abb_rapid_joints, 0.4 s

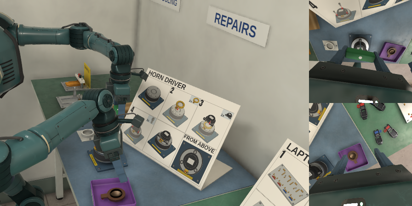R joints 58 71 -56 121 -115 88 54, 442 -335 148, 33 -9 -94, -15 -99 4, 80. L joints 91 0 -87 73 90 -93 -106, 469 -71 176, 0 0 -100, 2 -100 0, 75. Torso joints 384. Base. Camera 293 -1089 707, 25 87 -42, 97 -24 9
T_ROB_R: MoveAbsJ [57.6,71.4,-56.4,121.1,-114.8,87.5,53.6], vmax, fine, tool0;
T_ROB_R: g_MoveTo 80.1;
T_ROB_L: MoveAbsJ [91.0,0.1,-86.7,72.6,90.0,-93.2,-106.3], vmax, fine, tool0;
T_ROB_L: g_MoveTo 75.5;
Set_torso [384.2];
Set_base [0.0,0.0,0.0];

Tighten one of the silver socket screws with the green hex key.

T_ROB_R: MoveAbsJ [57.7,71.3,-56.4,121.0,-114.8,87.6,53.5], vmax, fine, tool0;
T_ROB_L: MoveAbsJ [90.9,0.3,-87.4,72.2,90.7,-92.8,-157.3], vmax, fine, tool0;
T_ROB_L: g_MoveTo 65.6;
Set_base [-0.1,-0.1,0.0];
